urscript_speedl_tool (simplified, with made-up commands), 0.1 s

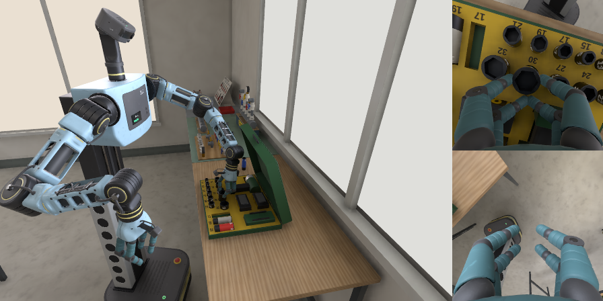R -243 552 477, 0 100 0, -46 0 -89, 24, tips 18 -20 131, 19 21 131, -19 20 131, -19 -20 131. L -10 749 1016, -21 97 -10, -43 0 90, 35, tips 19 24 131, 19 -27 131, -19 -5 125, -19 5 125. Base. Camera 812, 0 45 89, 100 1 0

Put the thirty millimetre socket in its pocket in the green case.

right: speedl(in_tool([0.000, 0.000, 0.000, 0.00, 0.00, 0.00]), a=5)
right: rq_move(200)
right: set_thumb([0.000, 0.000, 0.000])
right: set_index([0.000, 0.000, 0.000])
right: set_middle([0.000, 0.000, 0.000])
right: set_ring([0.000, 0.000, 0.000])
left: speedl(in_tool([-0.002, 0.006, 0.005, 0.06, -0.03, 0.01]), a=5)
left: rq_move(209)
left: set_thumb([0.000, 0.000, 0.000])
left: set_index([0.000, 0.000, 0.000])
left: set_middle([0.000, 0.000, 0.000])
left: set_ring([0.000, 0.000, 0.000])
set_base([0.000, 0.000, 0.00])
